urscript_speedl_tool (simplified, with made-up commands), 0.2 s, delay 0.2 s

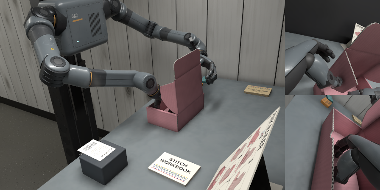R 57 608 1070, 1 100 0, 85 0 53, 55, tips 16 9 124, 26 79 125, 6 82 124, -16 84 121. L 226 464 1130, -54 47 -70, -79 0 61, 56, tips 17 -11 124, 27 -84 125, 6 -84 125, -16 -83 121. Base. Camera 627, -4 43 90, 100 8 0

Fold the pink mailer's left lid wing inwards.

right: speedl(in_tool([0.000, 0.000, 0.000, 0.00, 0.00, 0.00]), a=5)
right: rq_move(109)
right: set_thumb([0.000, 0.000, 0.000])
right: set_index([0.000, 0.000, 0.000])
right: set_middle([0.000, 0.000, 0.000])
right: set_ring([0.000, 0.000, 0.000])
left: speedl(in_tool([0.000, 0.000, 0.000, 0.00, 0.00, 0.00]), a=5)
left: rq_move(124)
left: set_thumb([-0.007, 0.079, 0.010])
left: set_index([0.001, -0.023, 0.003])
left: set_middle([0.000, -0.008, 0.003])
left: set_ring([0.000, 0.000, 0.000])
set_base([0.000, 0.000, 0.00])
